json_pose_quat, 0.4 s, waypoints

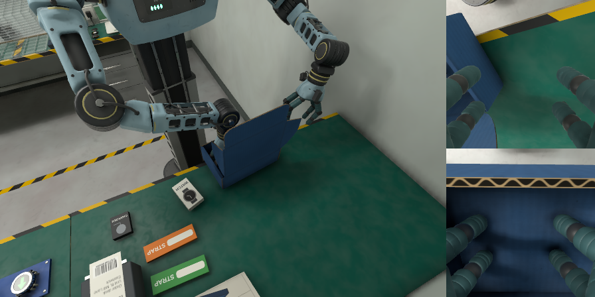R 354 -3 18, 4 -1 -100, 6 100 0, 56, tips 19 -36 131, 19 36 131, -19 35 131, -19 -35 131. L 406 256 123, 0 -30 -95, 48 83 -27, 65, tips 19 39 131, 19 -42 131, -19 -42 131, -19 39 131. Base. Camera 724 -239 659, -53 31 -79, 56 83 -5
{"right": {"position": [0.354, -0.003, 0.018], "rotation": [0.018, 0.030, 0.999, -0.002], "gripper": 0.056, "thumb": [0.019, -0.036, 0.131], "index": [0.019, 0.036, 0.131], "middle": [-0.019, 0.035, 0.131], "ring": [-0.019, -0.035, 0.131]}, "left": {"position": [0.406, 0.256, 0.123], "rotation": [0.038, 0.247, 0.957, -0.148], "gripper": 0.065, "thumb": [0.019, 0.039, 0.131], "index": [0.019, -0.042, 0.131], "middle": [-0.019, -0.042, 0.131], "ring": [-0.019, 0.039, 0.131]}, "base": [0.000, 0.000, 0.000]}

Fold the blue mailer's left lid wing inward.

{"right": {"position": [0.352, -0.004, 0.006], "rotation": [0.025, 0.034, 0.999, -0.001], "gripper": 0.041, "thumb": [0.019, -0.032, 0.131], "index": [0.019, 0.036, 0.132], "middle": [-0.019, 0.036, 0.131], "ring": [-0.019, -0.036, 0.130]}, "left": {"position": [0.508, 0.248, 0.133], "rotation": [0.089, 0.435, 0.851, -0.280], "gripper": 0.061, "index": [0.019, -0.039, 0.131], "middle": [-0.019, -0.039, 0.131]}}
